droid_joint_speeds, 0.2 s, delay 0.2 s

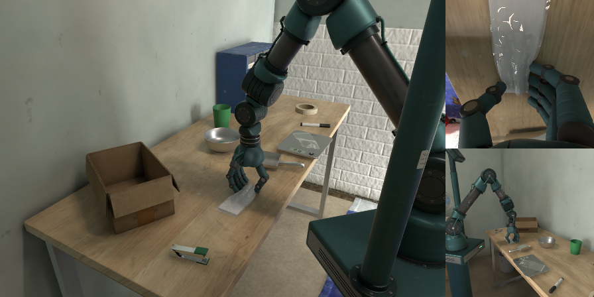R joints -38 34 123 0 23 -7, 386 284 19, 0 0 -100, 71 71 0, 36, tips 0 -33 145, 35 23 147, 12 21 147, -12 22 147, -35 22 147. Camera -432 592 580, 86 -24 -44, -26 -96 0

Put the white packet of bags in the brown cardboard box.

[0.00, 0.00, 0.00, 0.00, 0.00, 0.00, 0.83, 0.000, 0.008, -0.001, 0.000, -0.011, 0.000, 0.000, -0.012, 0.000, 0.000, -0.013, 0.000, 0.000, -0.014, 0.000]
